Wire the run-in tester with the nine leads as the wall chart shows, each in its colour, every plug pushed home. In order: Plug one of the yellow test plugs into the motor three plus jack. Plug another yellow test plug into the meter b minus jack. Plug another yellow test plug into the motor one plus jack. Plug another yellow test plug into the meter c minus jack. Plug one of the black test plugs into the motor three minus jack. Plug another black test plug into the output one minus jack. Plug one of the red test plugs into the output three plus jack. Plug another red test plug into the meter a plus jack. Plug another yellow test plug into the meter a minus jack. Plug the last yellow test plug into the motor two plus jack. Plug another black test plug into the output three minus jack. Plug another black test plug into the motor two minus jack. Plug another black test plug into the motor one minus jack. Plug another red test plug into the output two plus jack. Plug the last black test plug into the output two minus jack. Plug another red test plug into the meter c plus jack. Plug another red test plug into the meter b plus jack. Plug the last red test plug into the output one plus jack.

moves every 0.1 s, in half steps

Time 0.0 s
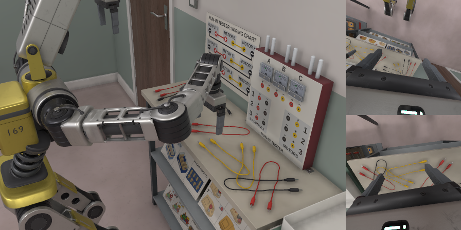C531 R527655491500600500449500586110e497610425 L442591551500600500449500586110e380560578

R500500500500500500460 L500500500500500500460
R489496515511506506460 L495506507501502499460
R472488537531516515460 L488516519502504496460e489518532
R457472559549526526460 L476532539503506492460e471532554
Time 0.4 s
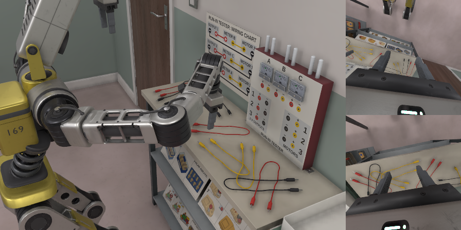C531 R523653496493598516457483589052e497611424 L440594554502600501451500587053e378562581

R449452574559536535460 L464548561508508488460e448544564
R450432576562544543487 L456558573508510485485e438564577
R460414572562546549500 L453564579508512482500
R475400561562548552500 L453566582508514482500
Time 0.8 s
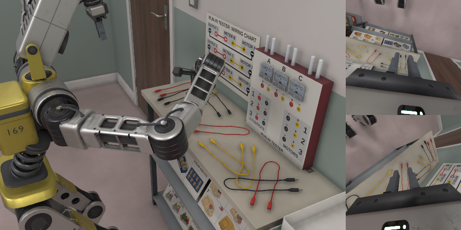C531 R513637512476575562500436577023e495616417 L431608570515599506458501591023e364575597

R490392548556550555500 L450566582509514483500
R506386533553550557500 L452566580509512483500
R522384521551548559500e483506467 L452566580506512483500
R538386506550548563500 L452566580506512483500
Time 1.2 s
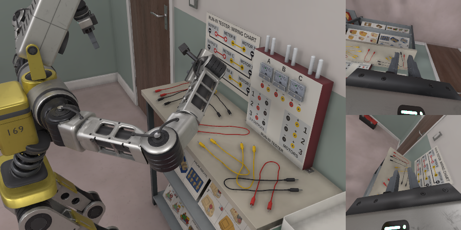C531 R515613518482534592555426538023e492618409 L420622588529595509468501595023e346599606

R551388494548548564500 L450566582506512483500
R560396480546546564500 L453564579506512483500
R569406466544544565500 L453562576506512483500
R571424459540540561500 L462550562503508486500e449592463
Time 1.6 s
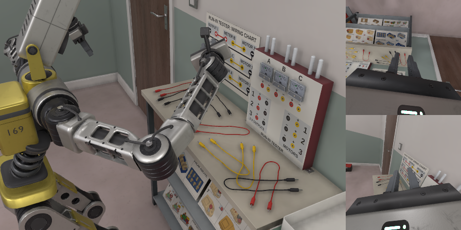C531 R529591513508498600591459492023e488619403 L409636605543590510477500597023e331629603

R561444460534532548500 L474534543502506490500
R539466472522520529500 L486518524
R516488488509508513500
hold
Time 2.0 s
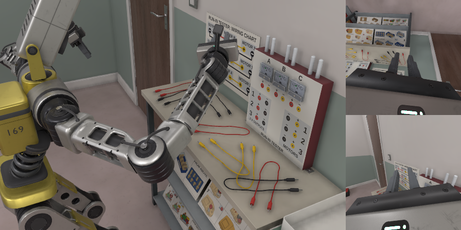C531 R536585508522488597595479476023e486618400 L406640609546588510479500598023e326637599

L500500500
hold
R507486496510502510500
R520462489529506528500
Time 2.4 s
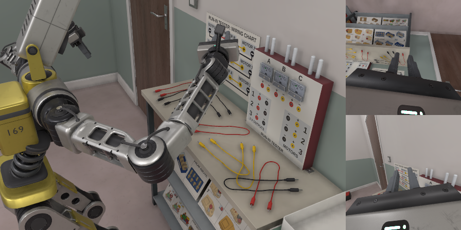C531 R538582508524483596596487474023e486618400 L406640609546588510479500598023e326637599

R539448477545510546500
R557444464556514563500
R570456452559518573500
R576478446559520576500
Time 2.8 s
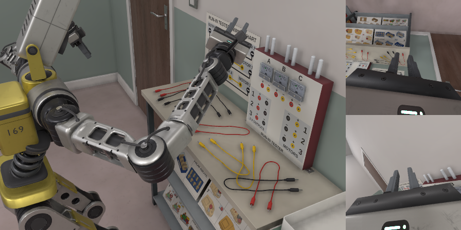C531 R551572499548464580584545470023e486618400 L406640609546588510479500598023e326637599

R583506445554520579500
R588532448549522583500e499480501
R582558454545522584500e501484504
R572584463539522586500
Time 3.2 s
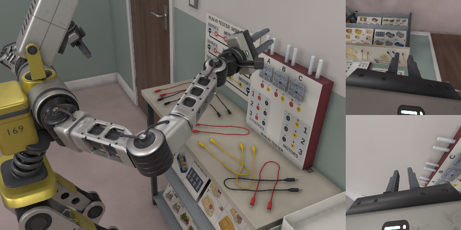C531 R569581489579480559534593486023e486614400 L406640609546588510479500598023e326637599

R555598468535522588500
R535616476532520590500
R511626485528518592500
R485630495522514594500
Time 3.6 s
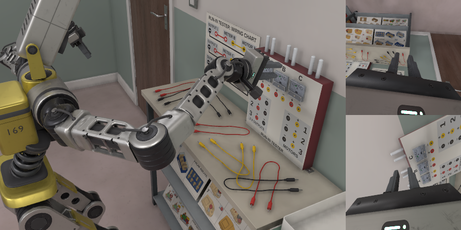C531 R575607484584528547465593508023e487611402 L406640609546588510479500598023e326637599

R457628504517512596500e507490513
R432622509513510597500e508486517
R406606513509506598500
R383590515505500599500
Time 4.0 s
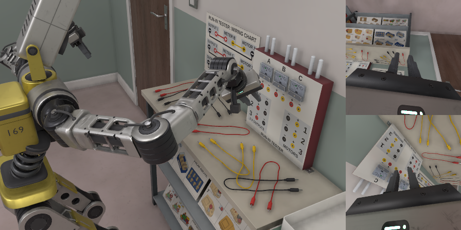C531 R558632486547575546412544518023e488609405 L406640609546588510479500598023e326637599

R379564514501494589500
R392538510499492572500
R428516504500494547500
R472504502499496520500
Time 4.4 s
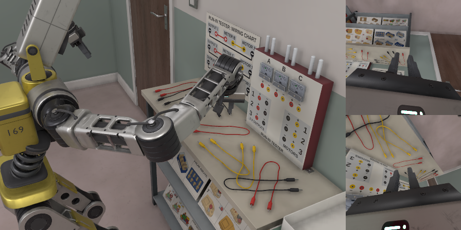C531 R539639487507588547401501514023e490610408 L406640609546588510479500598023e326637599

R494502500
hold
hold
hold
B500500496
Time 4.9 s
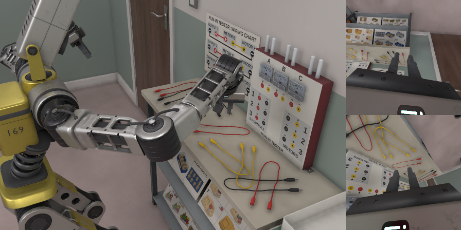C531 R538640487506588546401500513023e490610408 L406640609546588510479500598023e326637599

B500500486
B500500471
R501500499 B500500458
R500500497 L503500500 B500500447
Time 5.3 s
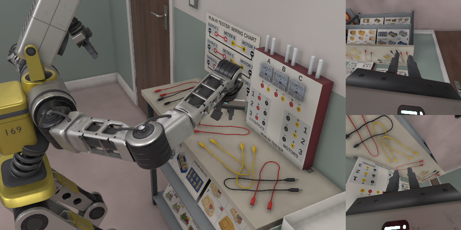C531 R538640475510588546402500521023e483610400 L416640607546588506487500599023e335637603

R500500497 B500500438
B500500431
B500500428
B500500428
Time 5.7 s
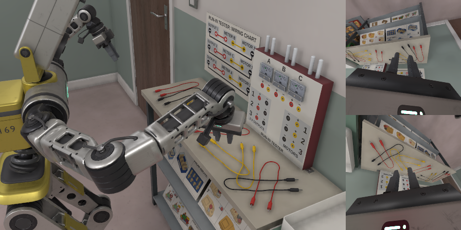C531 R533640444519588543409500541023e464610382 L441640598546588496507500600023e361637612

B500500431
B500500437
B500500446
B500500457
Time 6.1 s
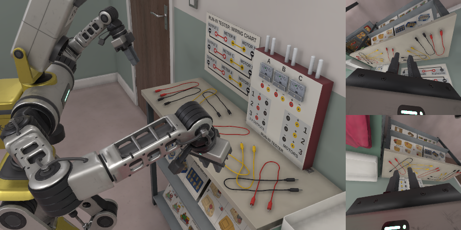C531 R522640416527588538419500558023e442610369 L462640586545589488527500596023e386637614

B500500469
B500500483
R501500504 L499500501 B503500496
B512500505
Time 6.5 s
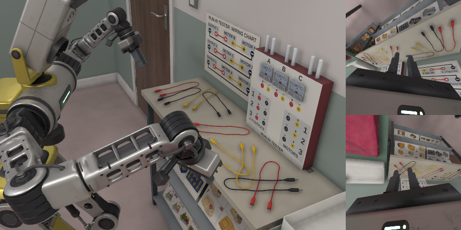C531 R517639408530588536422500563023e435610366 L468640581544588485532500595023e394637614

B525500510
L503500500 B538500514
B549501517
B556501520
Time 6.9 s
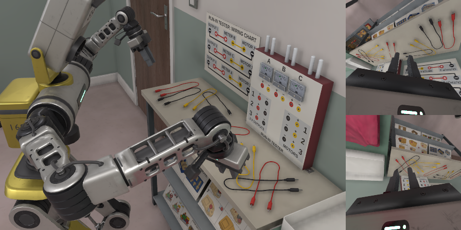C531 R536639414528588537420500560023e456610368 L479639584545588487529500596023e404637614

B560501521
L500502500 B559501521
B555501520
B547501518
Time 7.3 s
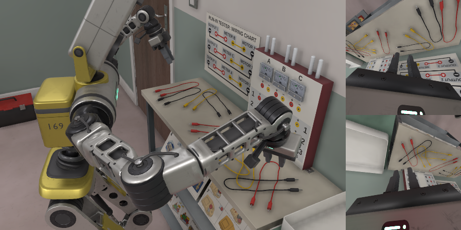C531 R567640424525588539416500554023e489610374 L499640591545588489522500597023e422637616

B537501514
B525501509
B511500504
hold
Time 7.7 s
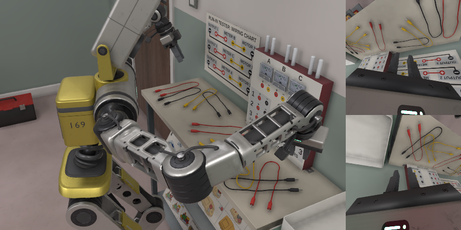C531 R581640430524589540414500552023e505610377 L508640595546589491519500598023e430637617

hold
hold
L503500500
hold
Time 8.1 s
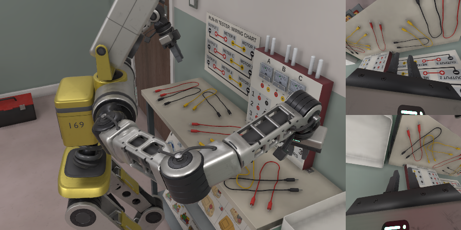C531 R580640430524588540414500552023e504610377 L507640594546588491519500598023e429637617

hold
hold
R499508514500498500500
R497518532501496499500
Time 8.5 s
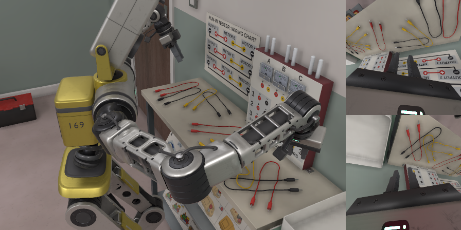C531 R580641432524588540414500551023e504610377 L507640594546588491519500598023e429637617

R498532559501492499500
R497544579504490499500
R495552592504488499500
R495554595503488497500e536508530
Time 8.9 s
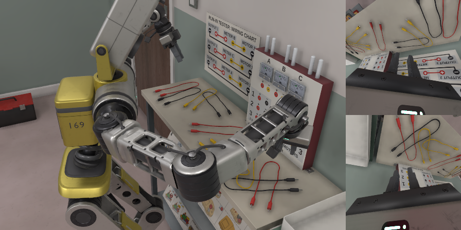C531 R579651450521587544410500544023e509613381 L507640594546588491519500598023e429637617

R495554597503488497500e537506534
R495554597504488499500e538510538
R495556597504488499500e541516544
R495556597506488497500e541520547
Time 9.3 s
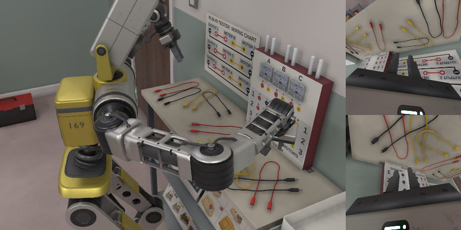C531 R577663472518586548406500535023e518615390 L507640594546588491519500598023e429637617

R495554597506488497500e540522553
R496554596504488499500e539524557
R496554596504488499500e538526565
R496552596504488499500e535524571
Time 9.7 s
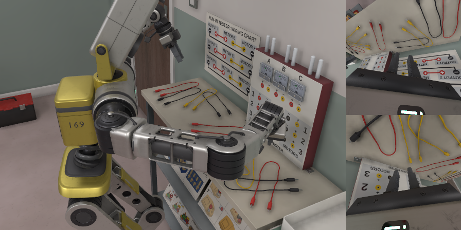C531 R576676494514584553403500526023e527620403 L507640594546588491519500598023e429637617

R495552592504488499500
R495546586504490499500
R496536564504492499500
R498524540
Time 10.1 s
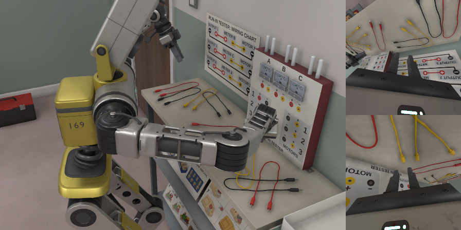C531 R575685510510582556402500519023e532627417 L507640594546588491519500598023e429637617

R501510518501498499500
R500502506
hold
hold
hold
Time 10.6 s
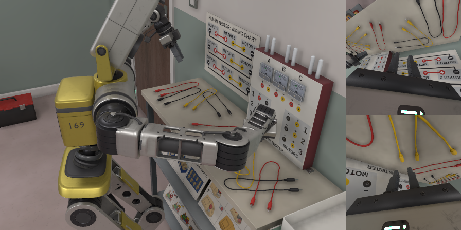C531 R575686512510582556402500518023e533628419 L507640594546588491519500598023e429637617

R500510500
R500520500
R499532501
R497538500
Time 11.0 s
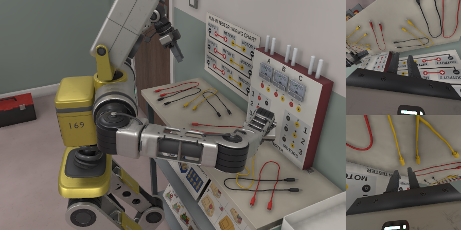C531 R574690512510582556402500518023e533630420 L507640594546588491519500598023e429637617

R499536499e501514507
R500528500e501508507
R500520500
R500514500
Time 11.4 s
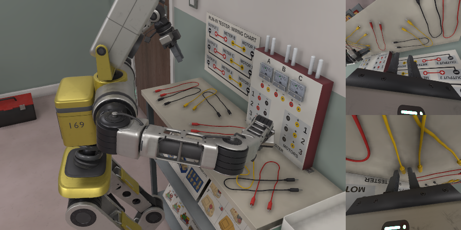C531 R574696512510582556402500518023e532633421 L507640594546588491519500598023e429637617

R501508499
hold
hold
R500506500500500500477
hold
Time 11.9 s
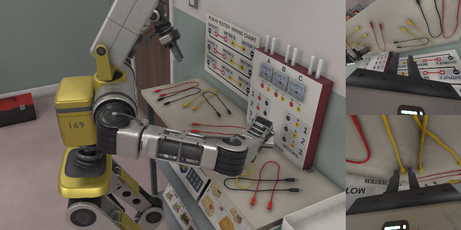C531 R574696512511582557402500518018e532633421 L507640594546588491519500598023e429637617

hold
hold
hold
hold
R500496500
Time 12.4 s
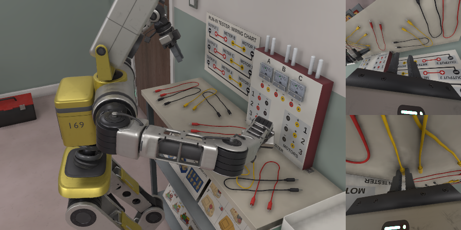C531 R574696512511582557402500518010e532633421 L507640594546588491519500598023e429637617

R501486499499502501500
R505470493500508500500
R508460485500518500500
R515464469500534500500
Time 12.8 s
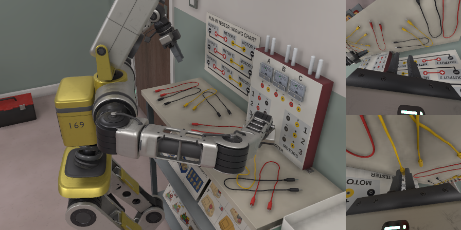C531 R576690509516582555404500528010e532629418 L507640594546588491519500598023e429637617

R523472457500550500500
R528476447500562500500e493448474
R529478443499568501500
R531480442500568500500
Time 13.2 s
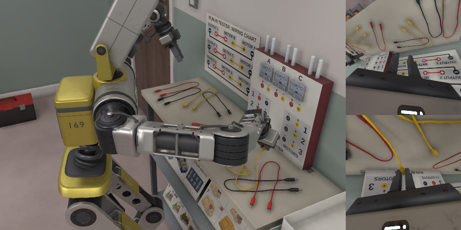C531 R582685497540582541428500569010e531619413 L507640594546588491519500598023e429637617

R532482446500566500500
R534486460501554501500
R536490477500540500500
R540496496500522500500e507496526
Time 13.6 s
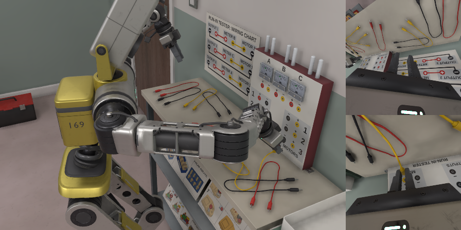C531 R590682490552582525457500590010e531617413 L507640594546588491519500598023e429637617

R539498510500508500500
R531498513
R519500509
R510500505
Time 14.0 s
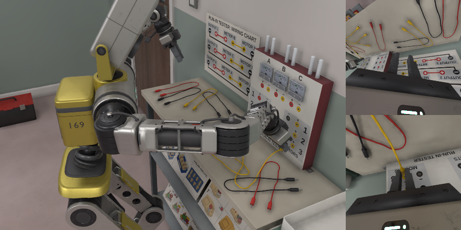C531 R596682492552582524459500591010e532618419 L507640594546588491519500598023e429637617

hold
hold
hold
hold
